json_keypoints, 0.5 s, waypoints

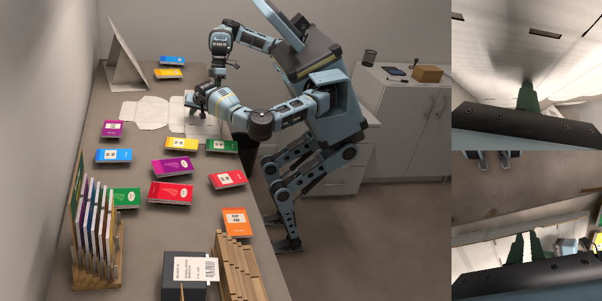R 479 -18 93, 2 32 -95, -6 95 32, 15. L 596 22 18, 17 -58 -79, 97 -2 22, 0. Base. Camera 807 1685 882, -19 -82 -53, -98 17 10
{"right": {"points": [476.7, -56.3, 206.5, 479.7, -34.3, 87.3, 477.5, -1.7, 98.3]}, "left": {"points": [575.8, 92.0, 113.5, 605.9, 21.7, 20.5, 586.4, 22.1, 16.0]}, "base": [0.0, 0.0, 0.000]}

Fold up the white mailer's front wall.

{"right": {"points": [462.8, -77.1, 218.9, 428.8, -62.7, 95.0, 496.6, 0.5, 121.2]}, "left": {"points": [576.4, 89.9, 101.4, 604.9, 21.4, 6.5, 585.3, 21.9, 2.4]}, "base": [0.0, 0.3, 0.000]}
